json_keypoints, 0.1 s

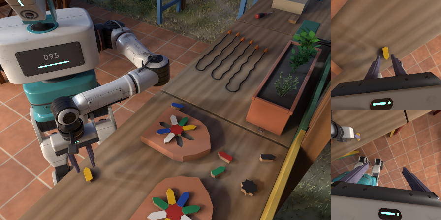R 320 -240 1155, 0 0 -100, 0 -100 0, 128. L 430 8 877, 0 0 -100, 7 -100 0, 40. Base. Camera 984 56 1620, -66 29 -70, 39 92 1
{"right": {"points": [319.7, -240.4, 1275.0, 319.9, -166.2, 1155.2, 319.8, -314.2, 1154.9]}, "left": {"points": [429.6, 8.1, 996.5, 432.1, -21.5, 876.5, 427.6, 38.4, 876.6]}, "base": [0.0, 0.0, 0.000]}

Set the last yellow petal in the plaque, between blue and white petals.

{"right": {"points": [319.9, -240.4, 1275.0, 320.1, -166.2, 1155.1, 320.0, -314.2, 1154.9]}, "left": {"points": [431.7, 8.5, 978.5, 434.2, -21.2, 858.5, 429.8, 38.8, 858.6]}, "base": [-0.3, 0.0, 0.000]}
